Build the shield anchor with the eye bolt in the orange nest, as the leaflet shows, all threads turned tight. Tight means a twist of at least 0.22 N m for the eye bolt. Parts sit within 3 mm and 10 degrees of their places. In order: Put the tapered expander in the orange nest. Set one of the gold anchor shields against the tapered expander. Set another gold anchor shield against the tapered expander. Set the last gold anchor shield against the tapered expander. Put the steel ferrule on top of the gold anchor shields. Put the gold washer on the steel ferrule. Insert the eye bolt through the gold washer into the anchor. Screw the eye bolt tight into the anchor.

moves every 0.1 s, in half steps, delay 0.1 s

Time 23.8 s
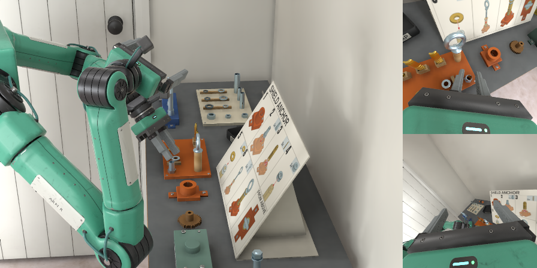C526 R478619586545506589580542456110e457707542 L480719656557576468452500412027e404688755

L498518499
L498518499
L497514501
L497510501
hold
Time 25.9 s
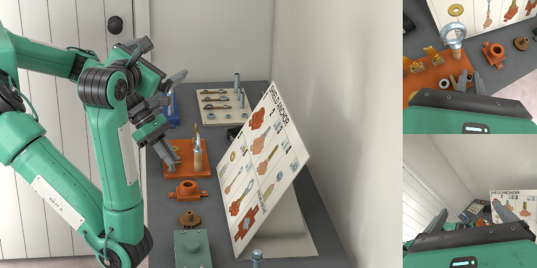C526 R478619586545506589580542456110e457707542 L480722656557576469452500412015e403690754

L504454474
L509454448500506500500
L514466428500508500500
L515484422500508500500
L512500430500508500500
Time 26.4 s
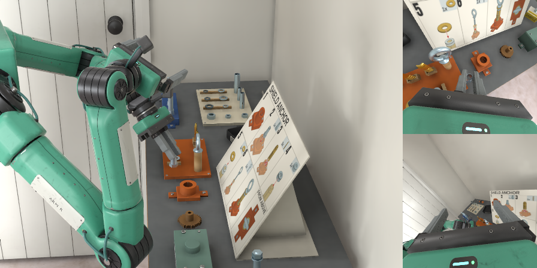C526 R478619586545506589580542456110e457707542 L483713643555577466448500415015e414686743

L507508453
L502510477499504497500e511500483
L499504491e504498495
L498500499500500500500
hold
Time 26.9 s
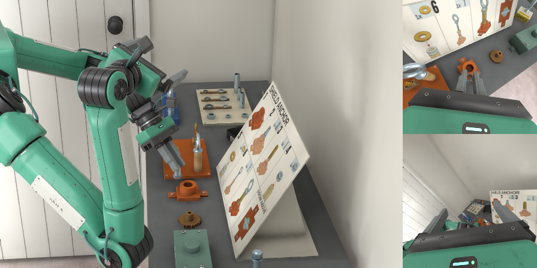C526 R478619586545507589580542456110e457707542 L485715634554576464444500417015e417687738

hold
hold
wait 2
L505500498503500503500
L512502490508500507500
L522504483515500510500
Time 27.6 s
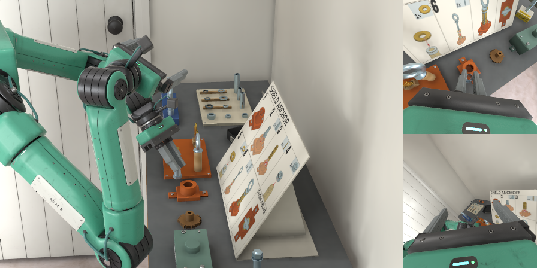C526 R478619586545507589580542456110e457707542 L486715634552578466444500417015e419685736

L527506478519500512500
L522506481517500511500
L518506486514500509500
L510506491
L504502495502500501500
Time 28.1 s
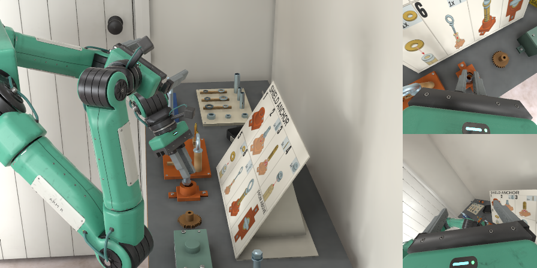C526 R478619586545506589580542456110e457707542 L492718628544587477444507417015e427679724

L500502500499500497500
L498500499495500496500
L496500500489500494500
L497498503486500491500
L494500504486500491500
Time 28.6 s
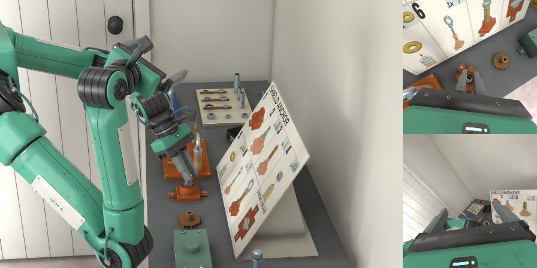C526 R478619586545506589580542456110e457707542 L493718628547584473444505417015e425682727

L494500504486500491500
L494504504488500491500
L494508504490500492500
L494512504493500495500
L497516503494500498500
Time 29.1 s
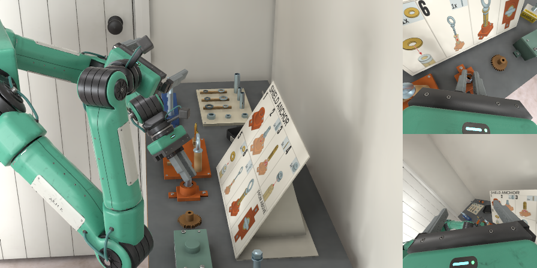C526 R478619586545506589580542456110e457707542 L492720629553577465444501417015e420688732

L497514501
L497510501
hold
L497502501
hold
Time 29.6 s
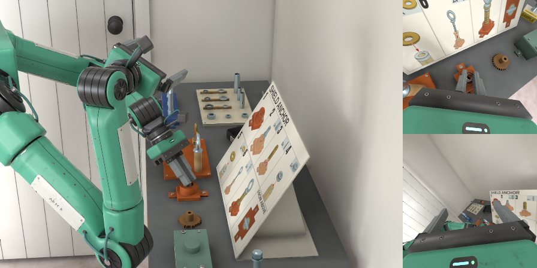C526 R478619586545506589580542456110e457707542 L492723629554576464444500417015e419690732

hold
L497502501502500501512
hold
hold
hold
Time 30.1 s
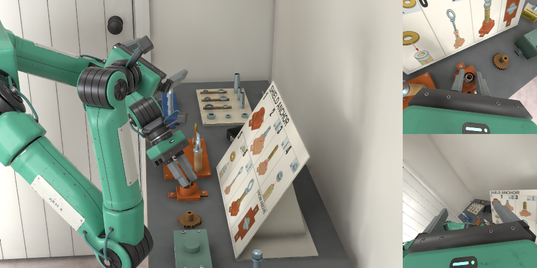C526 R478619586545506589580542456110e457707542 L492723629554576464444500417027e419690732

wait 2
L499488502
L499474504
L498450510501496503500
L500430523505490508500
L502420546510480519500
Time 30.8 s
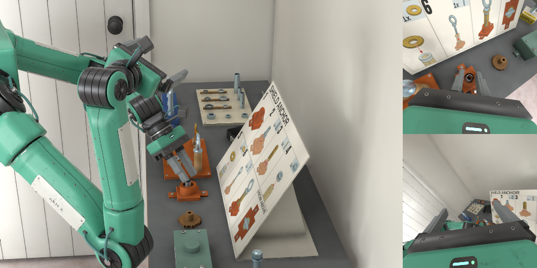C526 R478619586545506589580542456110e457707542 L492716631553578466446500416027e422684732

L504418568513470528500
L506424586516464536500
L506432596517458541500
L504448602513456545500
L502466601509454548497
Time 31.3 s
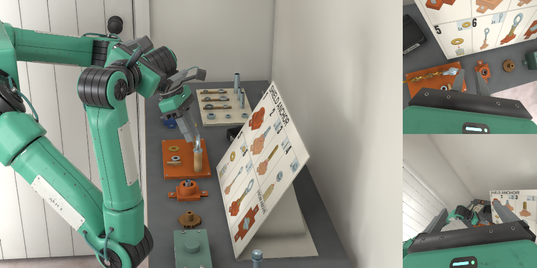C526 R478619586545506589580542456110e457707542 L494696652533594491476499403027e427666733

L502494591507460543500e506466502
L501522571504468536500e501470509
L499544549500478523500e499490508
L498554527499486513500e494518504
L498558512500494506500
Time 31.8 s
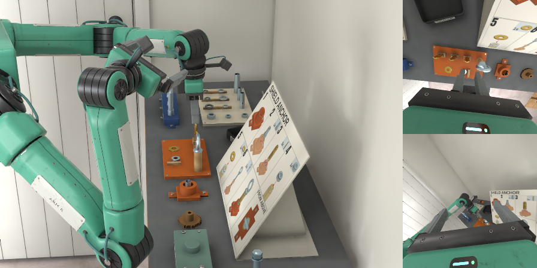C526 R478619586545507589580542456110e457707542 L495700671502600500506500400024e427663735

L498552506
L497538501
L497524501
hold
L499500502
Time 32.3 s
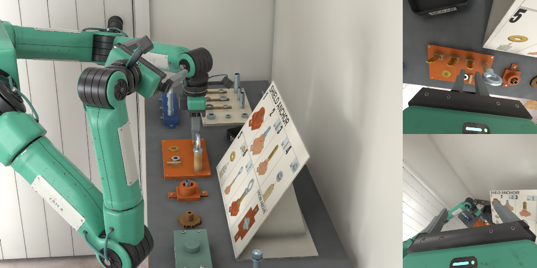C526 R478619586545506589580542456110e457707542 L495711672500600500508500400024e426667735

hold
L497498501
hold
L497502501500498500500
L497508501
L497516501
L497520501
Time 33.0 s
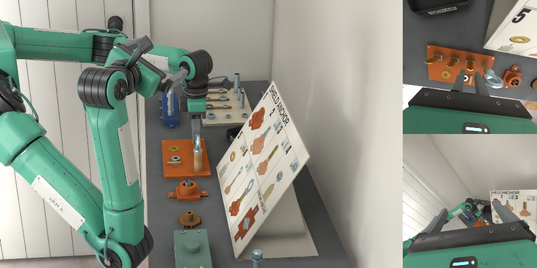C526 R478619586545506589580542456110e457707542 L495713672500600500509500400024e426668735

L497516501
L497512501
hold
hold
L497498501501500498496
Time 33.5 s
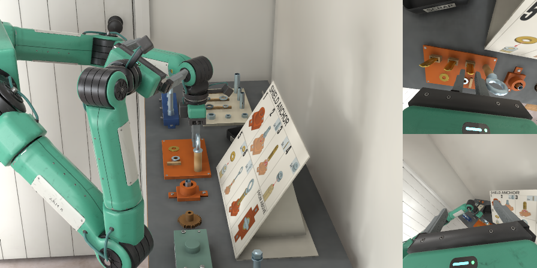C526 R478619586545506589580542456110e457707542 L495716672500600500509500400024e426670735

hold
L497498501500500500496
hold
L497496501500500500496
hold
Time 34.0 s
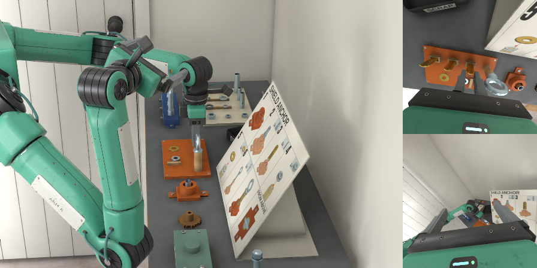C526 R478619586545506589580542456110e457707542 L495717672500600500509500400019e426670735

L497498501
L497498501500500500506
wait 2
L497484501
L497464501
L497438501
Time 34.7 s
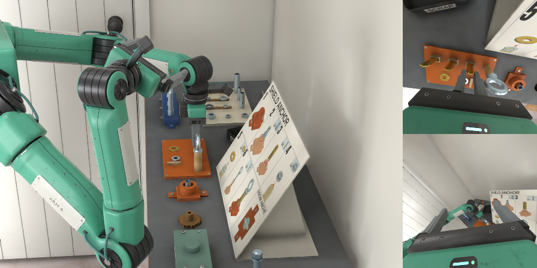C526 R478619586545507589580542456110e457707542 L495714672500600500509500400019e426668735

L497416501
L497402497e511440498
L493398491500504500500e511424498
L485406473500512500500e512418492
L477418453500520500500e513426482
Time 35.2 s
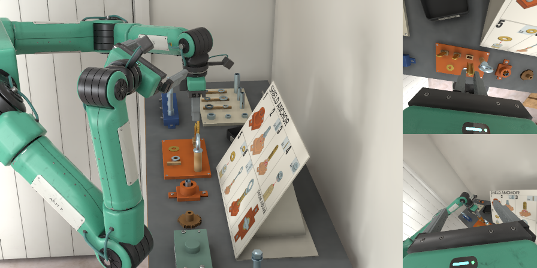C526 R478619586545506589580542456110e457707542 L495691671500600500507500400019e429651735

L469444430501528498500e514454469
L462474415501536498500
L459506410498538499500
L462534413498536499500
L467558428498530499500
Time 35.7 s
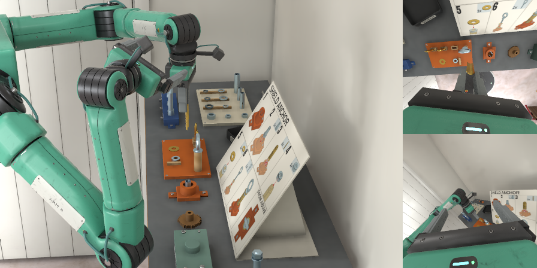C526 R478619586545506589580542456110e457707541 L486683650501600500477500403019e433646724

L473572441498524499500
L478578455498518499500
L484572468501514498500
L490552481
L492530493500504500500
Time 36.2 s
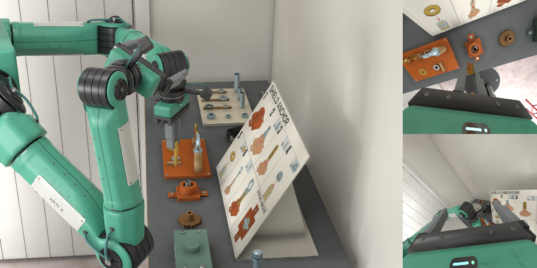C526 R478619586545507589580542456110e457707542 L480703636502600500458501409019e435656718

L496512499498502499500
hold
hold
hold
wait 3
L503500499
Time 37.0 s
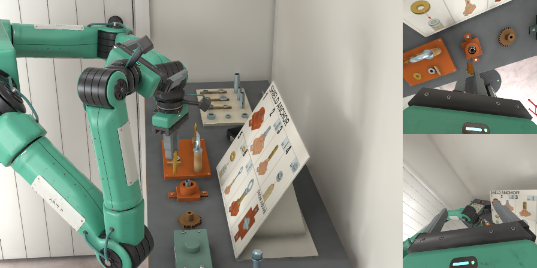C526 R478619586545506589580542456110e457707541 L480706635502600499458500409019e434657718

L508502497
L516508491
L524512488
L521516489
L515518493
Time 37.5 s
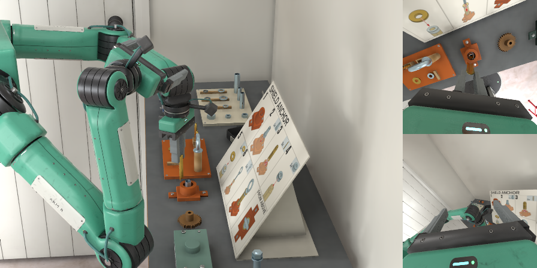C526 R478619586545506589580542456110e457707542 L485709633502600499458500409019e435658713

L506520496
L501520498
L500516500
L499512502500498500500
L497506501
